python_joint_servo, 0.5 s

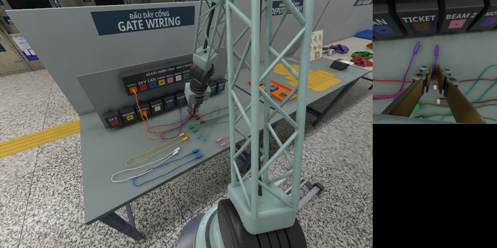R joints 20 28 131 49 2 -55, 662 -214 37, 33 -8 -94, -23 -97 1, 16. Torso joints 18. Base. Head -29 44. Camera 52 170 630, 62 -35 -70, -48 -88 0
arm.servo_j([0.341, 0.487, 2.288, 0.859, 0.039, -0.961])
arm.gripper.move(0.016)
torso.move(0.018)
base.move(0.000, 0.000, 0.000)
head.move(-0.505, 0.776)

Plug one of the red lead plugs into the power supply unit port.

arm.servo_j([0.340, 0.463, 2.283, 0.579, 0.061, -0.670])
